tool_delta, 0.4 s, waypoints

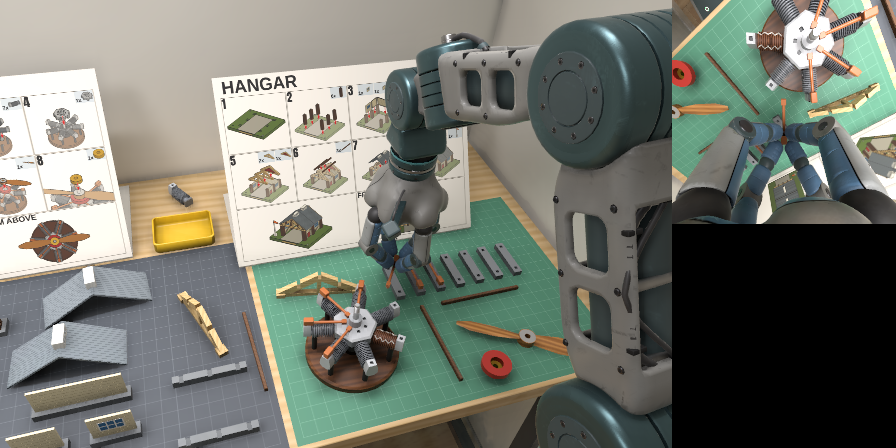R 118 587 567, 1 100 -1, -45 1 89, 12, tips 0 -16 157, 15 0 157, 0 15 157, -15 0 157. Base. Camera 688, 3 68 73, 100 -5 0

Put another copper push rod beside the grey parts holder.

R476543550499499438488t500502499i496500498m500496498r504500498
